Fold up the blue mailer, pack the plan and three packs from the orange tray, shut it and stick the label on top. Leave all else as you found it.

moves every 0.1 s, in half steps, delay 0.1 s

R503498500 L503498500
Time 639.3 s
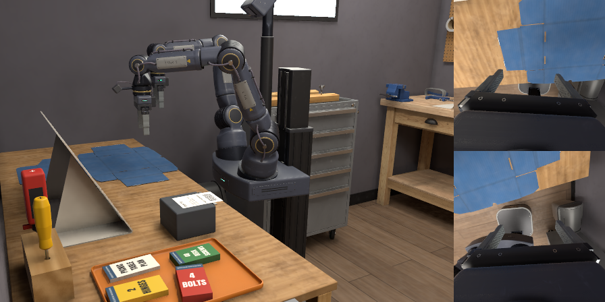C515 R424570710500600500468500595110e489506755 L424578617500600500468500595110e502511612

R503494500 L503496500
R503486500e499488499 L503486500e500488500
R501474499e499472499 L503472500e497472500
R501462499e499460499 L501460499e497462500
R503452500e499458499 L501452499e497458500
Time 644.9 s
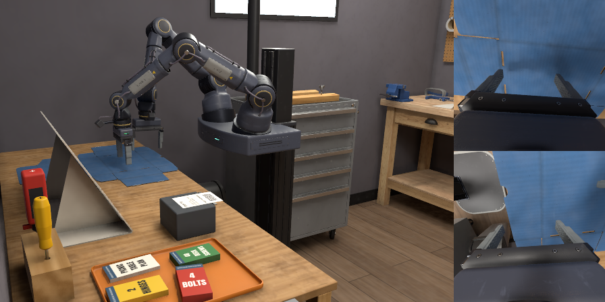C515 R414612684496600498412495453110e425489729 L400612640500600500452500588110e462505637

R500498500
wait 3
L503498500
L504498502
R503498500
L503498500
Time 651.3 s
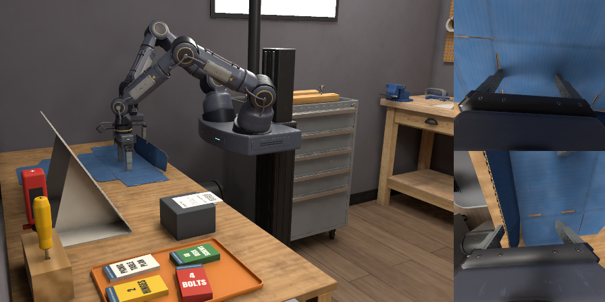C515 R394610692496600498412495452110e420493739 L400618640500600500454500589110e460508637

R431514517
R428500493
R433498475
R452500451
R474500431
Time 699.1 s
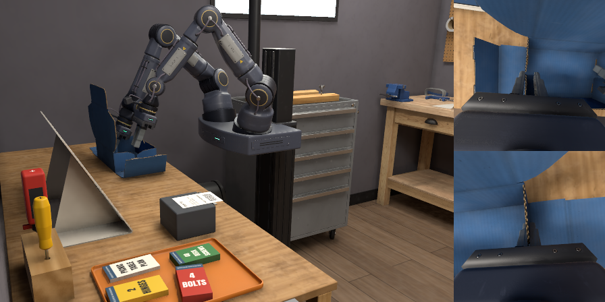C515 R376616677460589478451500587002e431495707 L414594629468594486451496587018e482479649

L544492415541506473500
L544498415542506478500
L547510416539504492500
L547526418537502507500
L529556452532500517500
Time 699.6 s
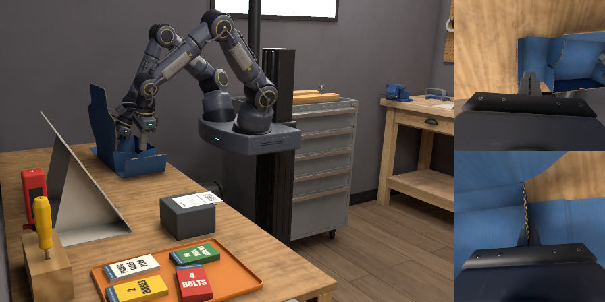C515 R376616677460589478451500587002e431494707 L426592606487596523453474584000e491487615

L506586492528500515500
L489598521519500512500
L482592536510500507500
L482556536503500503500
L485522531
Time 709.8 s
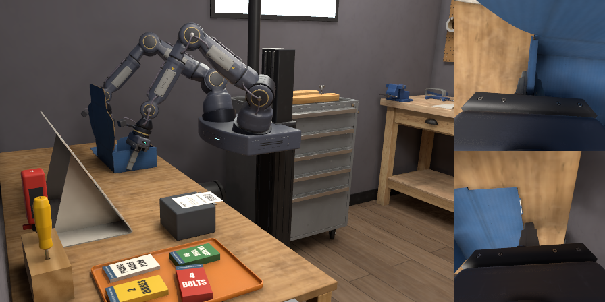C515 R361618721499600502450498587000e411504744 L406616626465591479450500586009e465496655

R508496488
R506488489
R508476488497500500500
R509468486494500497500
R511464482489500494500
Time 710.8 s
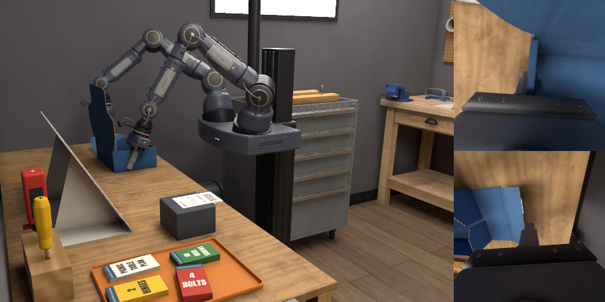C515 R364605715511597480452522585000e414500753 L406616626465591479450500586009e465496654

R536474439447498470500
R539486434447498470500
R539502434450500473500
R532516446457500477500
R508538488483500491500
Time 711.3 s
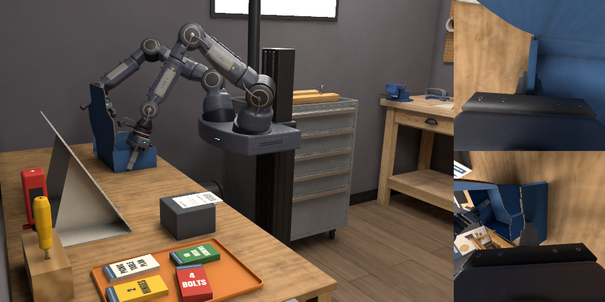C515 R373600699534572440464569563000e410511765 L406616626465591479450500586009e465496654

R485558531515500508500
R483562535535500520500
R488558522546500526500
R495542507547500527500
R501524499541500524500e511458438
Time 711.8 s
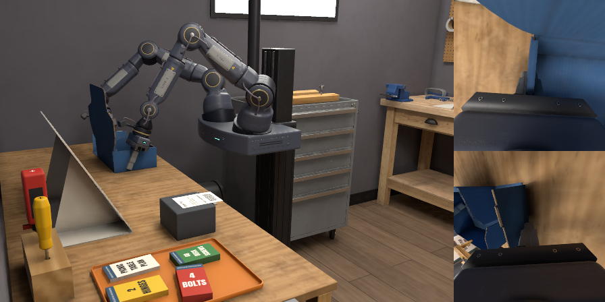C515 R370615704525587457457549575000e407515761 L406616626465591479450500586009e465496654

R503510497528500518500
R501502499512500508500
hold
R501498499501500501500
hold
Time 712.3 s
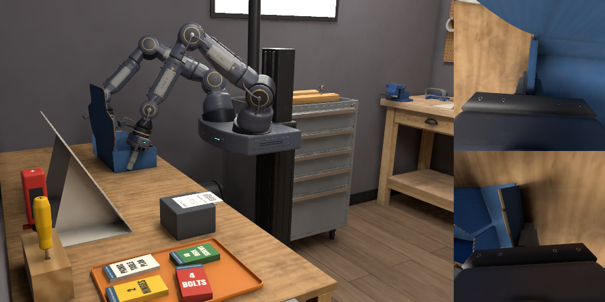C515 R370617704515595473452531582000e409508752 L406616626465591479450500586009e465496655

hold
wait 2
R506500492504500502500
R509500486506500503500
R511498482504500502500
R512496481500500500500
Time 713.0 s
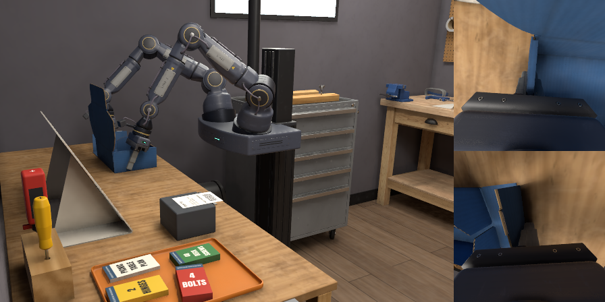C515 R370617704514596476452528583000e410507750 L406616626465591479450500586009e465496655

R512488481493500495500
R514480479483498491500
R517474477476498486500
R517470474471500483500
R520468468470500482500
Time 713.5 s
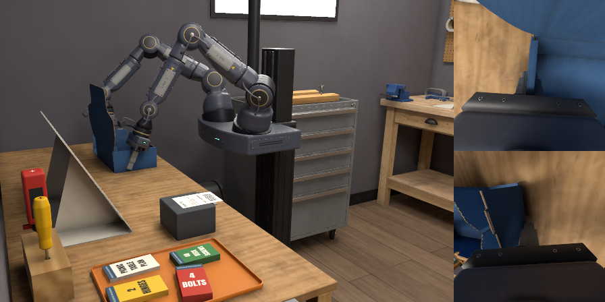C515 R371613703517593469454536581000e410507753 L406616625465591479450500586009e465496654

R523470463471498483500
R527472459471498483500
R527480459472498485500 L498514504
R521492467482498489500
R518504475492498494500
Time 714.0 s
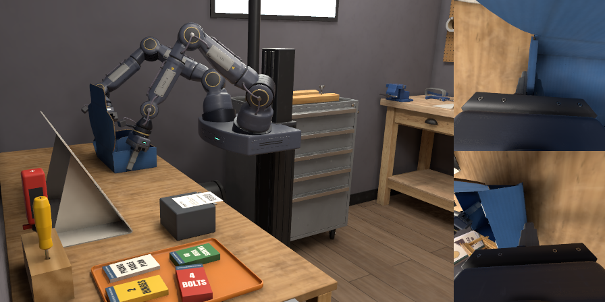C515 R374604697529580447460560569000e409511762 L406616625465592479449500586009e465496654

hold
hold
hold
R518500475499500499500
R524490467499500499540
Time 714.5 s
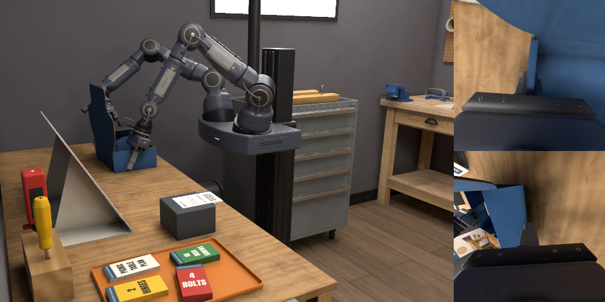C515 R374603696531577445461564567000e409512763 L406616625465592479449500586009e465496654

R524490464
R524498467
R522502468
R522500468
R523496466504500502500
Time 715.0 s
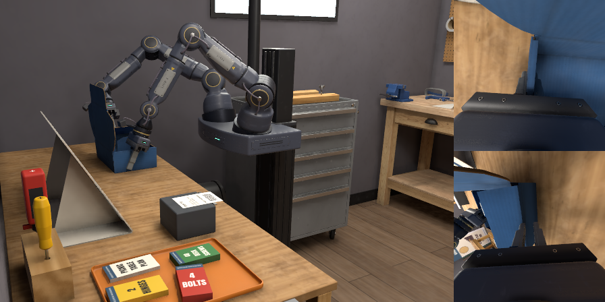C515 R379599689532576444462565566023e410509761 L406616625465592479449500586009e465496654

R523492463511500506500
R526504460529498517500
R523520466547500527500
R505528476551504546500
R488532487547506563500
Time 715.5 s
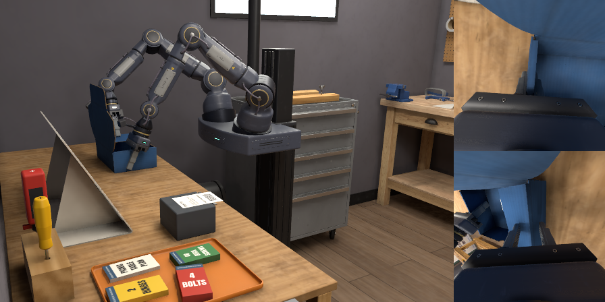C515 R384601680522589461455545577040e414500747 L406616625465592479449500586009e465496654

R473538492533508565500
R465542494515508560490
R465540497500504547460
R472532499490502534500
R481518504491502519500
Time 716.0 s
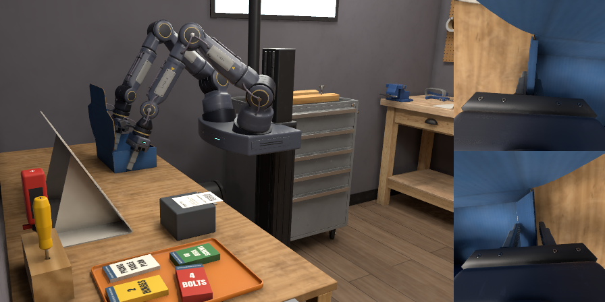C515 R378611677471594482450501586040e428491717 L406616625465592479449500586009e465496655

R490508509
R496502501
R500500497
hold
R499498499
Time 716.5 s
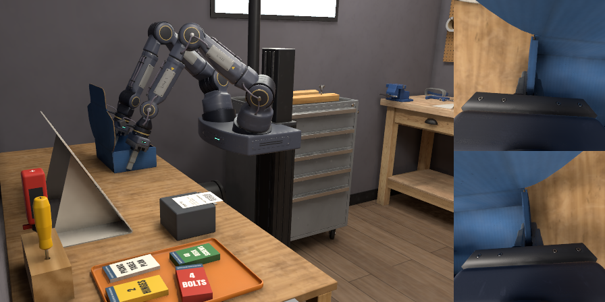C515 R375613679464591479450500587008e429492714 L406616626466592479449500586009e465496655

hold
R500496497
hold
R500496494
hold
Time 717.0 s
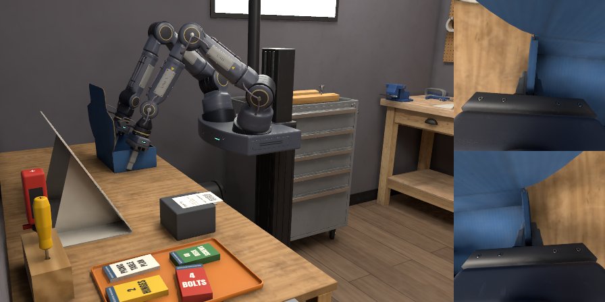C515 R375613679463591479450500586008e430492713 L406616626465592479449500586009e465496655

hold
R500506494500502500507 L500514500498500504507
R500516494
R503520494 L500512500
R502528496500502500500 L500512500498502504500
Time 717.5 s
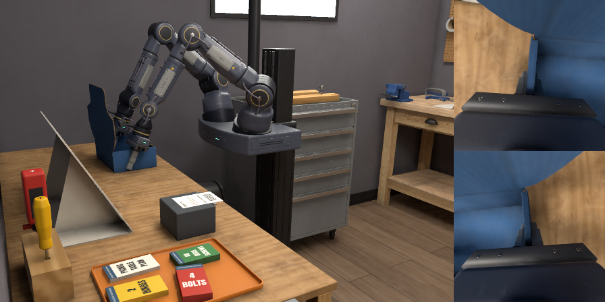C515 R375613678463591479450500586008e429492713 L406616626465592479449500586009e465496655

R502534496
R503530494500500500507
R503532494 L499510499
R503534494
R503534494 L499510499497502506500
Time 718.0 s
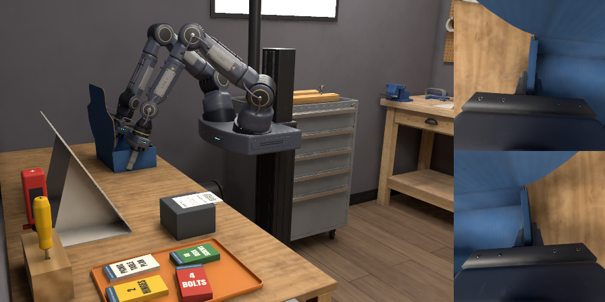C515 R375615678464591479450500587010e428494712 L406616626466592480449500586009e465496654

R502534496
R502536496 L497508497
R502536496500500503519
R500532497500500506500
R497528497502502509500
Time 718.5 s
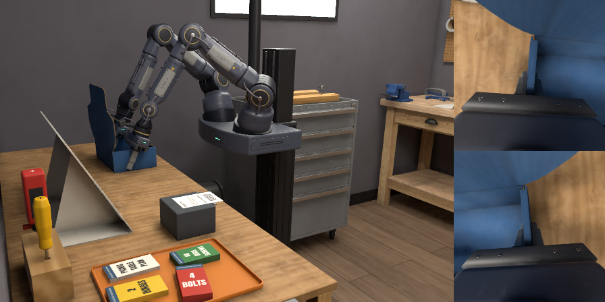C515 R375616679464591480450499586010e428494712 L406616626465592480449500586009e465496654

R496526501508502514500
R491524502512502519500 L497508497
R491524505513502520500
R491522502511500520500
R493522501506502516500
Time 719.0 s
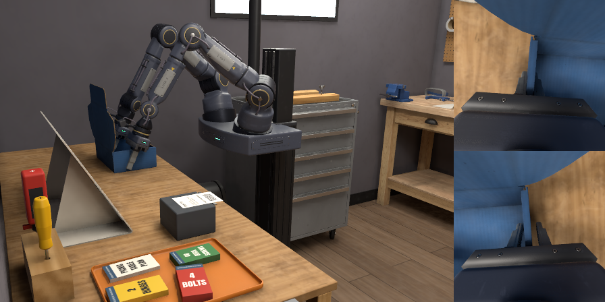C515 R374615680457589486450489586029e434495703 L406616626465592480449500586009e465496654

hold
R503520494494502500500 L497514497
R507516490488504492500 L497518497
R509514489486504491500 L497522497
R509510489486502491500 L497526497497502503520
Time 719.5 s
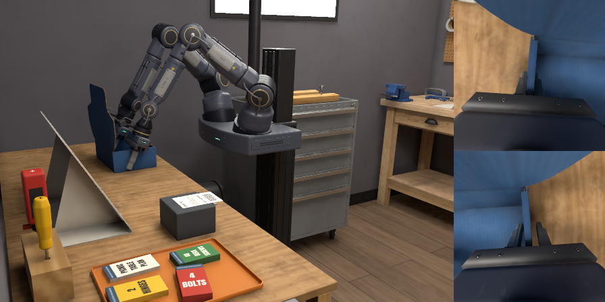C515 R374615679458590485450491586029e434494704 L406616626465591480449500586009e465496654

R506508492 L499526496494504503500
L499524493489504502500
L500522489484502501500
L502520485479502501500
L501520483476502500500
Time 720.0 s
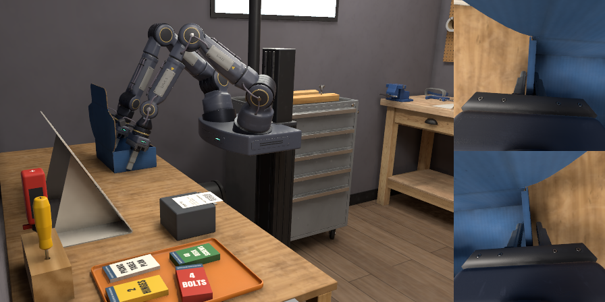C515 R375615678462591480450498586029e429494711 L406616625466591476450505587021e464497658

L501520483479500501500
L501520486486500502500
L499520490490500504500
hold
hold
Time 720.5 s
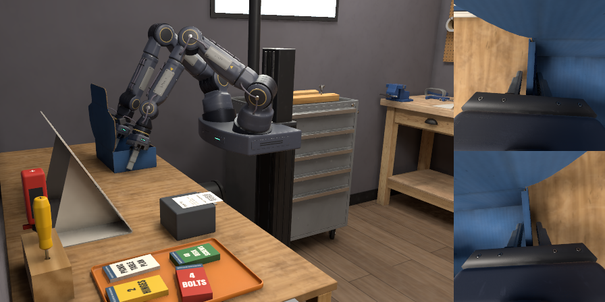C515 R375615678462590480450498586029e429494711 L406615623468588465452516586029e463500669

R500494497499500499500 L497504506515498508500
R499476499 L495478518534496510500
R504430502497500500500 L499430517524496508500
R521388511499500501540 L517392512507500505540
R543380531500500500540 L544384506500500503540
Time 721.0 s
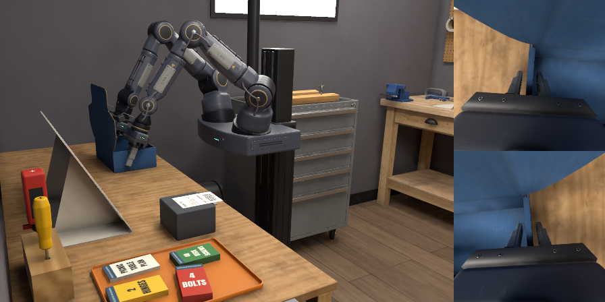C515 R375609678464591479449500586029e431489716 L405609625465591479450501586029e469491656

R563406548502502496540 L568406491501500499540
R578436564505502493540 L590438480502502496540
R592458576506502492540e563454578 L606466470503502494532
R599466580505504493540 L616474469503502494500
R593470577505504493527 L619474469503500494500
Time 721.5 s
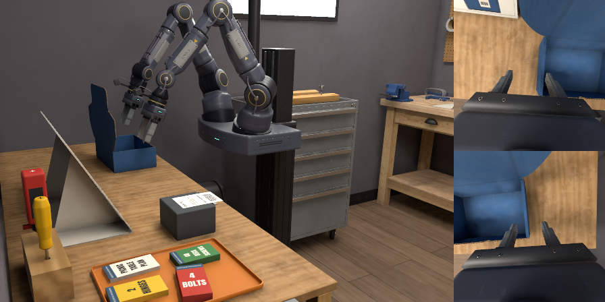C515 R392585692467592481450500587058e449471737 L425586623465592481451500587076e493472652

R560482548503502494500 L616476472503500494500
R521496516 L602480474502502493500
R503502503 L567488481
R500500500501500499500 L529496493500500497500
L509498498
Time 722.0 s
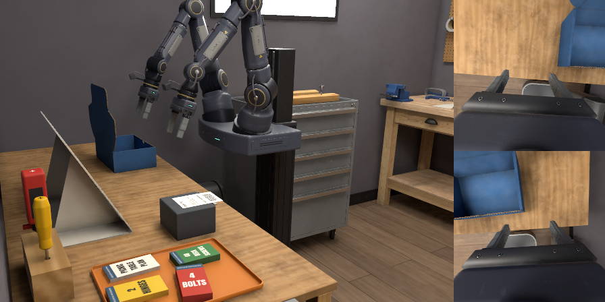C515 R405581703469594483452500588085e459466749 L452581616469594483452500588085e517465644

hold
L503500500
hold
R501500501
hold
hold
R501500501 L503500500
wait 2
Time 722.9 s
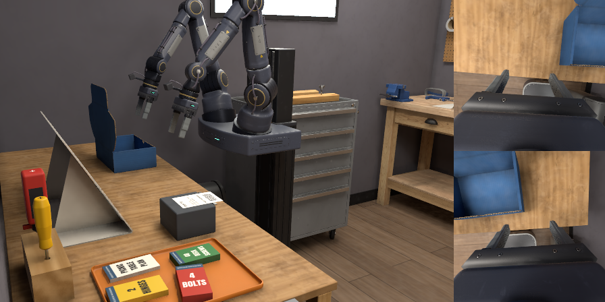C515 R405581703470594484452500588085e459466749 L453581616470594483452500588085e517465644

hold
B500501500
B501505500
B501512500
B502519500
B502524500
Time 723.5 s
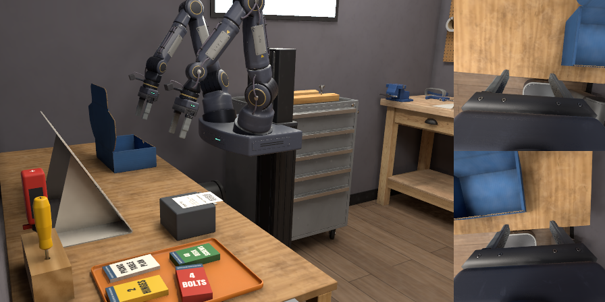C515 R406581700470594483452500588085e460466747 L454581613470594483452501588085e518465642

B503529499
B503535499
B504541499
B504545500
B505551500
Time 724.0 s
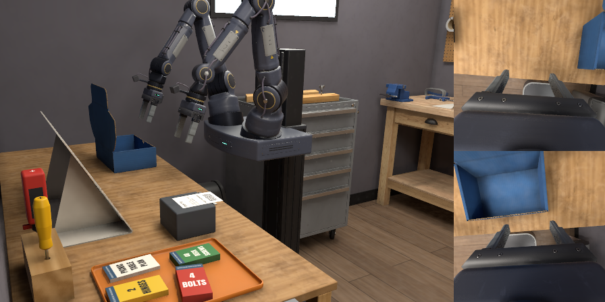C515 R414581683470594484452500588085e466466731 L462581595470594483452500588085e525465626

B505556499
B505559499
B506561499
B506565499
B506567499
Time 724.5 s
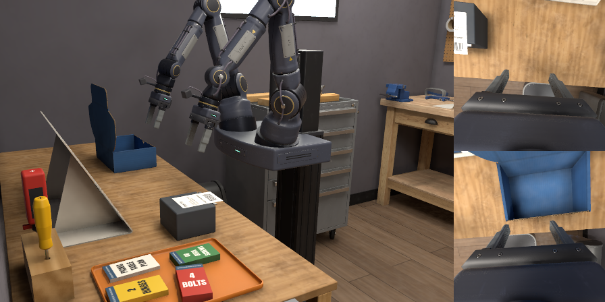C515 R426581653470594484452500588085e479466702 L474581566470594483452500588085e537465597

B507569499
B507571500
B506571500
L501498501 B506573499
B507571499
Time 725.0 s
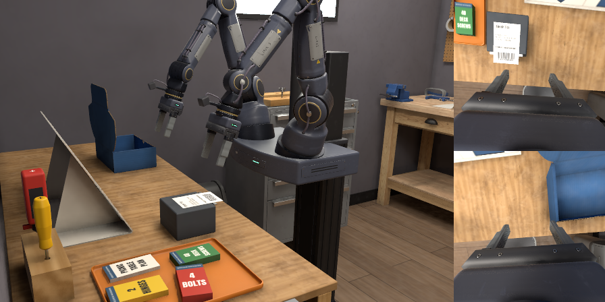C515 R441581618470594484453500588085e494466667 L489581530470594483453500588085e552465562

B507570499
B507571499
B506569499
B506568499
B506562499
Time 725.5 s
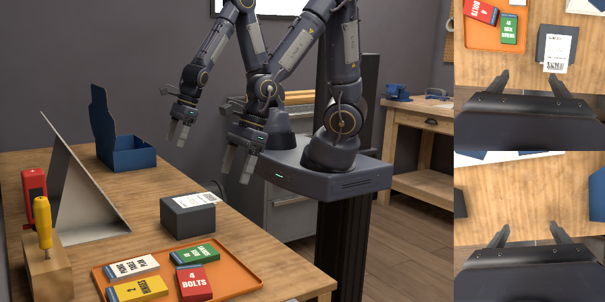C515 R456581582470594484453500588085e509466630 L504581494470594484453500588085e567465525

L500498506500500500500 B506561499
B506558499
B505552500
B504549500
B504544499
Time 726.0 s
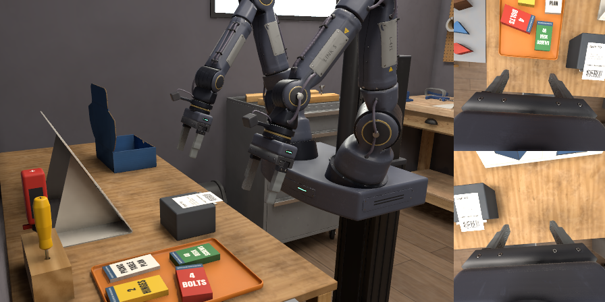C515 R468581553470594484453500588085e522466601 L515581465470594484453500588085e579465495

B504538499
B503533500
B502528500
B502522500
B502515500
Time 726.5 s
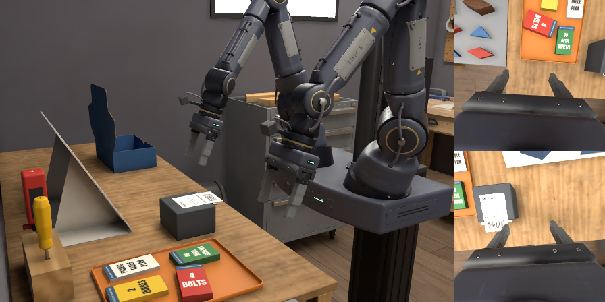C515 R476581536470594484453500588085e529466582 L522581448470594484453500588085e587465476

B501509500
hold
hold
hold
hold
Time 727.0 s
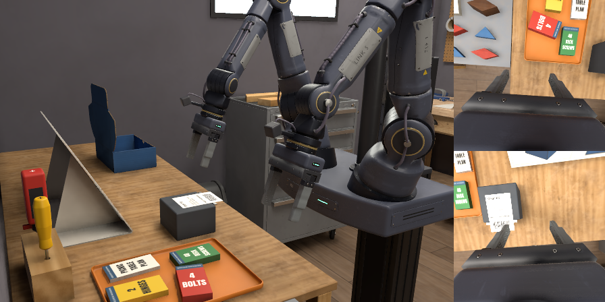C515 R477581533470594484453500588085e531466578 L524581445470594484453500588085e588465472

hold
R482498451501500499495
R463498404501498499500
R455500381502498496500
R455500384502498496500
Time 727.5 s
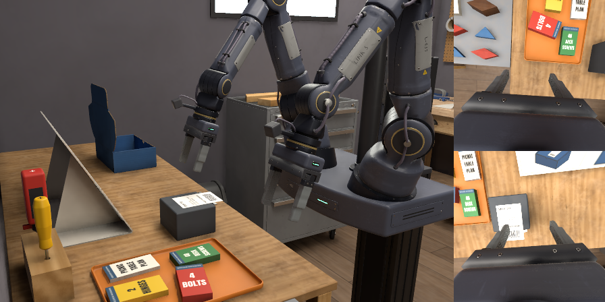C515 R471581519471594485453499588085e527468569 L523581445470594484453500588085e588465472

R455498384500498497500
R456498385500498497500
R458498387500498497500
R456500385501498499500
R456512388501498499500
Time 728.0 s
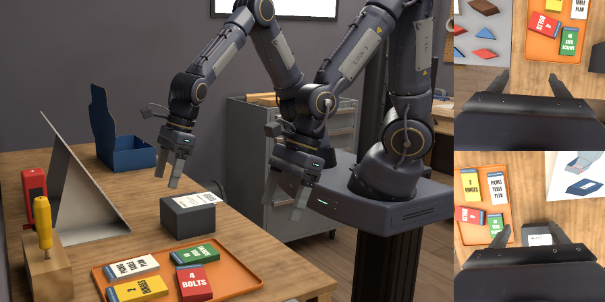C515 R459581487475596486451500587080e516479547 L524581445470594484453500588085e588465472

R459528394500496497500
R461552405500496497500
R467572414500498497500
R470580424
R472576431500498500500
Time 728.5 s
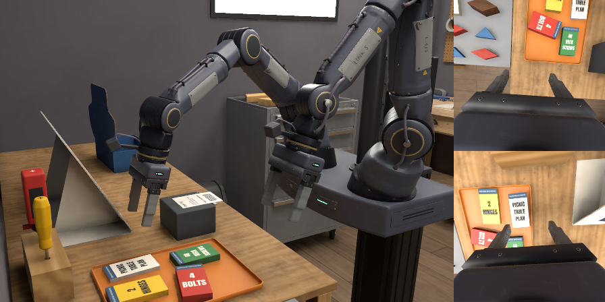C515 R449594460479597487449500586080e506502526 L523581445470594484453500588085e588465472

R482548457500498500500
R492520486
R499502499
hold
hold
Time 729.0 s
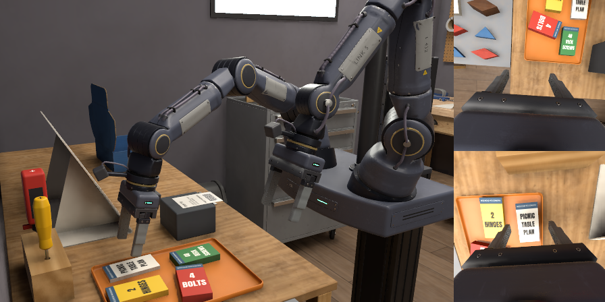C515 R445604452479597488449500586080e503519517 L524581445470594484453500588085e588465472

hold
hold
hold
R501496501
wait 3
R504518502
R508538500
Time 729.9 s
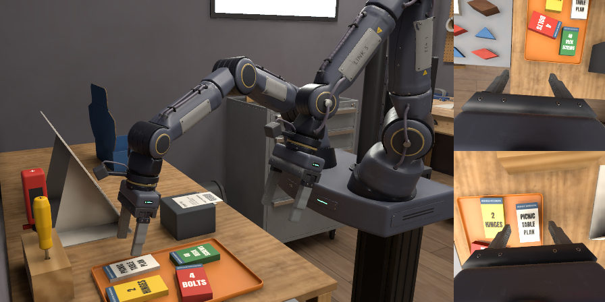C515 R445604451479597487449500586080e503519517 L524581445470594484453500588085e588465472

R508546500
R504540502
R503528503
R501514501500500500483
R504504496
